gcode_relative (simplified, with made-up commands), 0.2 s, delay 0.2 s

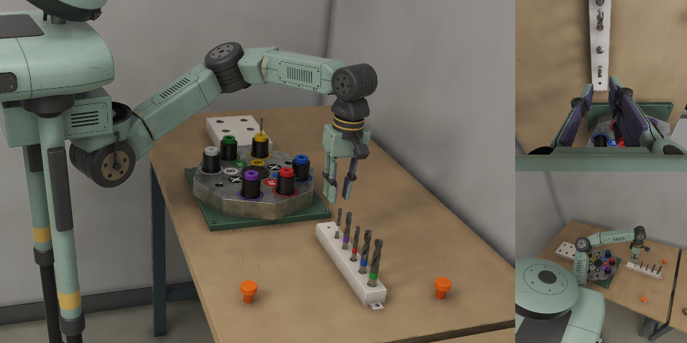R 656 -291 140, -2 1 -100, -98 18 2, 26. Base. Camera -100 -1281 787, 44 78 -44, 88 -46 5

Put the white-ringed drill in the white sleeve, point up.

G91 G1 X0.0 Y-0.4 Z-0.2
